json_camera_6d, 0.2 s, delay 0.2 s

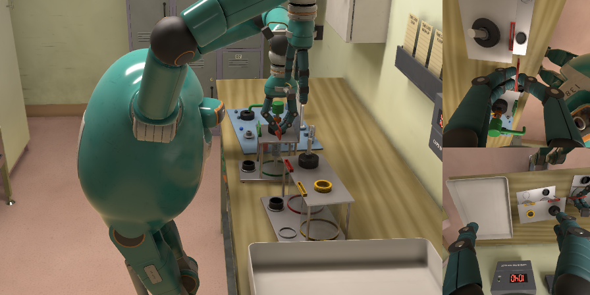R 168 -137 1256, 0 90 43, -4 -43 90, 126, tips 0 -75 146, 12 74 147, -12 74 147. L 159 -61 1579, 0 90 43, -98 9 -19, 0, tips 0 10 145, 12 -7 147, -12 -8 146. Base. Camera 868, 0 -90 -43
{"right": {"position": [0.168, -0.137, 1.256], "rotation": [-0.999, 0.019, -0.035, -0.040, -0.430, 0.902], "gripper": 0.126, "thumb": [0.000, -0.075, 0.146], "index": [0.012, 0.074, 0.147], "middle": [-0.012, 0.074, 0.147]}, "left": {"position": [0.159, -0.061, 1.579], "rotation": [0.212, 0.424, -0.881, -0.977, 0.088, -0.193], "gripper": 0.000, "thumb": [0.000, 0.010, 0.145], "index": [0.012, -0.007, 0.147], "middle": [-0.012, -0.008, 0.146]}, "base": [0.000, 0.000, 0.000]}

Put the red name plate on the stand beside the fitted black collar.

{"right": {"position": [0.168, -0.137, 1.256], "rotation": [-0.999, 0.020, -0.035, -0.040, -0.430, 0.902], "gripper": 0.126, "thumb": [0.000, -0.075, 0.146], "index": [0.012, 0.074, 0.147], "middle": [-0.012, 0.074, 0.147]}, "left": {"position": [0.175, -0.002, 1.546], "rotation": [0.190, 0.416, -0.889, -0.982, 0.076, -0.174], "gripper": 0.001, "thumb": [0.000, 0.003, 0.142], "index": [0.012, -0.002, 0.145], "middle": [-0.012, -0.003, 0.144]}, "base": [0.000, 0.000, 0.000]}
